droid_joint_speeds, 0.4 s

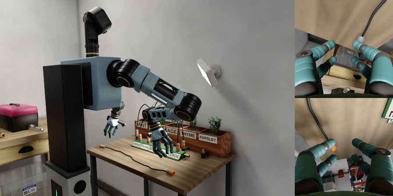R joints 44 50 -88 124 35 -99 85, 322 -222 887, 12 -36 -92, 98 -9 16, 30, tips 18 -23 131, 19 23 131, -19 23 131, -19 -23 131. L joints 77 54 -117 114 61 -83 94, 353 299 891, -6 39 -92, -91 -40 -11, 31, tips 19 24 131, 19 -24 131, -19 -23 131, -19 23 131. Torso joints 817. Base. Camera -537 -909 1305, 72 68 -11, 68 -73 -2

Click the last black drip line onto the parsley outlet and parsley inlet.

[-0.05, -0.23, -0.33, -0.29, -0.20, -0.36, -0.24, 0.73, 0.000, 0.000, 0.000, 0.000, 0.000, 0.000, 0.000, 0.000, 0.000, 0.000, 0.000, 0.000, -0.26, -0.54, -0.17, -0.37, 0.08, -0.44, 0.05, 0.72, 0.000, 0.000, 0.000, 0.000, 0.000, 0.000, 0.000, 0.000, 0.000, 0.000, 0.000, 0.000, 0.000, 0.000, 0.000, 0.000]
